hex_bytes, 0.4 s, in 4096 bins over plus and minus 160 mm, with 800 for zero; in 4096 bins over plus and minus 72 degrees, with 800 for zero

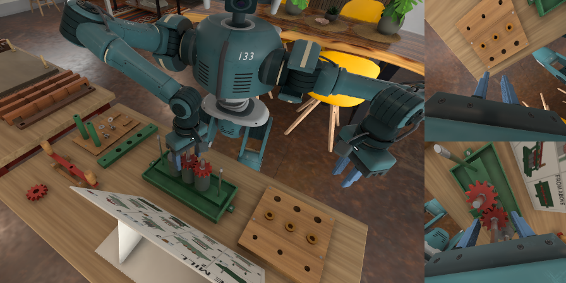R -48 537 444, -1 100 0, -72 0 -69, 67. L 338 446 330, -1 100 -1, -22 1 98, 27. Base. Camera 1475, 3 72 70, 100 -5 0

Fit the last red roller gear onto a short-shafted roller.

7FF8016F9800800800640800800800800800800C1B800800800
